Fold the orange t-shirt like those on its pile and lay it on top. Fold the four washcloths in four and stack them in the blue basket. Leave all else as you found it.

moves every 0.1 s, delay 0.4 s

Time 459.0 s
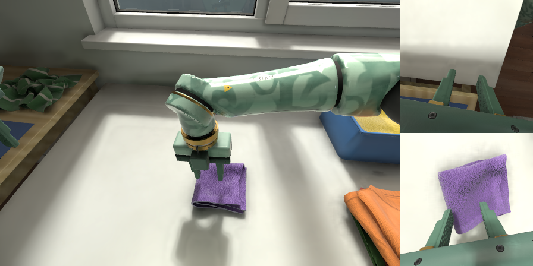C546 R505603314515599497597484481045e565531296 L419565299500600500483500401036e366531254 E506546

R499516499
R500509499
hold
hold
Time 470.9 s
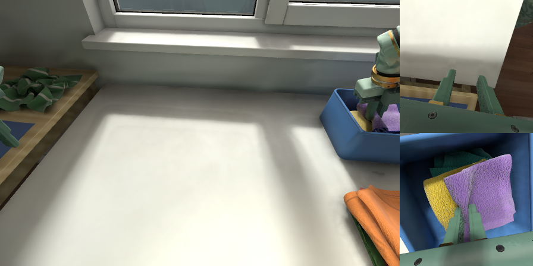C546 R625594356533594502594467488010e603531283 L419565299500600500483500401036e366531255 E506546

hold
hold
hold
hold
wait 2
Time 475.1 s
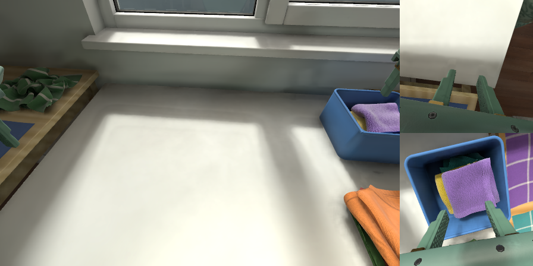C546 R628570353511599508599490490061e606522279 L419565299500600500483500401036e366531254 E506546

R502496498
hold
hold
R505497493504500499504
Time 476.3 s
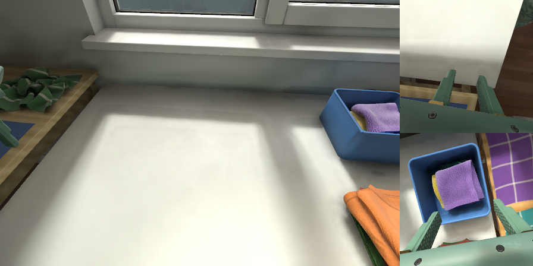C546 R639559341504595532599499490087e625519256 L419565299500600500483500401036e366531254 E506546

R511500466516499499504
R510500467515500499500
R510499468514500499503
R508499473512500499500
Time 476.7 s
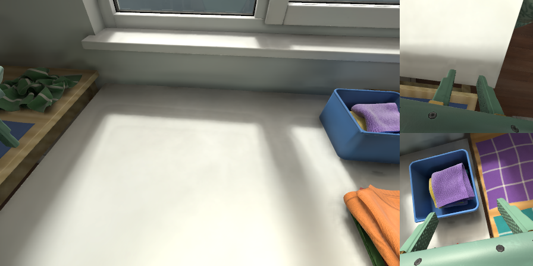C546 R645557327506584555599499490098e636529231 L419565299500600500483500401036e366531255 E506546

R506500478510500500500
R503500487506500500500
R501500495
hold
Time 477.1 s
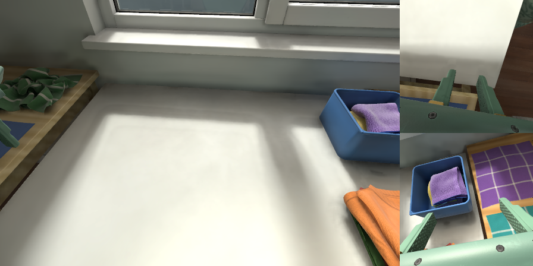C546 R650557314508570571599499490105e638543210 L419565299500600500483500401036e366531255 E506546

hold
hold
hold
L500500500500500500540
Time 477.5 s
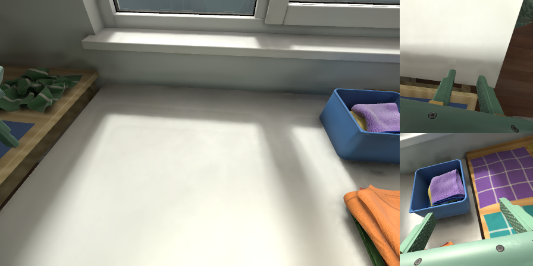C546 R651557309508564576599500490105e636549201 L419565299500600500483500401036e366531255 E506546

L500500500500500500540
L500499499500500500540
L500499499500500500534
hold
hold
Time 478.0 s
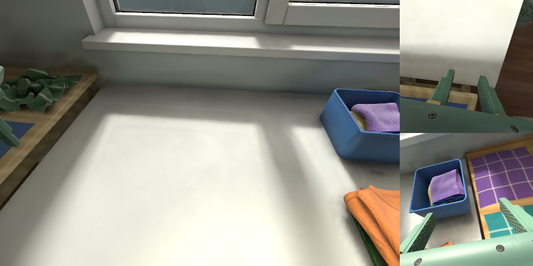C546 R651557309508564576599500490105e636549201 L419565299500600500483500401056e366531255 E506546

hold
hold
hold
hold
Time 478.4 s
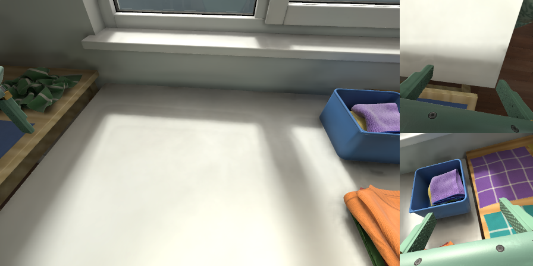C546 R651557309508564576599500490105e636549201 L419565299500600500483500401105e366531255 E506546

hold
hold
hold
hold
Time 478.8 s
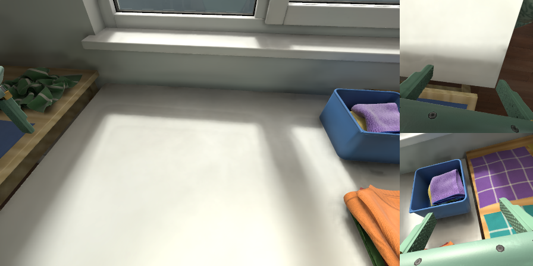C546 R651557309508564576599500490105e636549201 L419565299500600500483500401105e366531255 E506546

hold
hold
hold
hold
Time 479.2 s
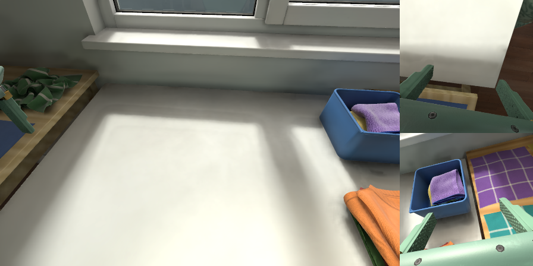C546 R651557309508564576599500490105e636549201 L419565299500600500483500401105e366531255 E506546

done
